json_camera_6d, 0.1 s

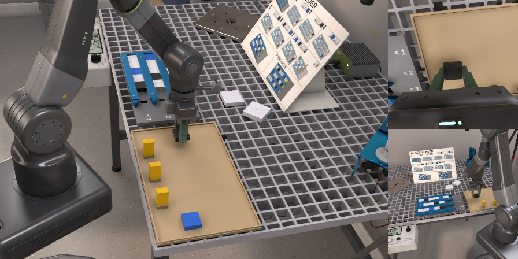R -36 8 1343, -6 78 63, 25 62 -74, 39. Camera 1771, 6 -77 -63
{"arm": {"position": [-0.036, 0.008, 1.343], "rotation": [0.968, -0.112, 0.226, 0.246, 0.621, -0.744], "gripper": 0.039}}

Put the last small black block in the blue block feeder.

{"arm": {"position": [-0.054, -0.027, 1.384], "rotation": [0.967, -0.110, 0.228, 0.245, 0.628, -0.739], "gripper": 0.029}}
